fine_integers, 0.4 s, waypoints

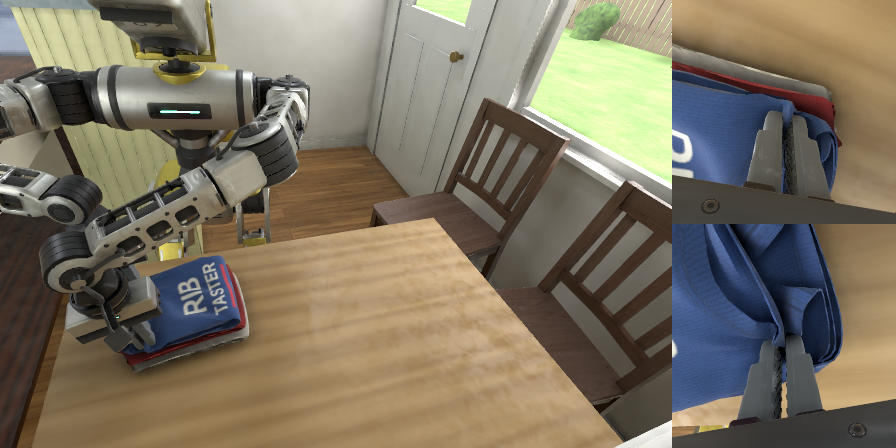R 346 -94 843, 1 16 -99, 16 -97 -16, 6. L 465 -50 846, -8 14 -99, 25 -96 -15, 5. Base. Camera 833 164 1395, -75 19 -64, 17 98 9
34588,-9415,84333,-29726,-2445,-388,594,46497,-4977,84588,-29681,-3906,866,520,0,0,0

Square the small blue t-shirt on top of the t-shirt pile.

34549,-9514,85276,-29740,-2404,-331,86,46499,-5056,85527,-29646,-3901,802,648,-4,-1,-1
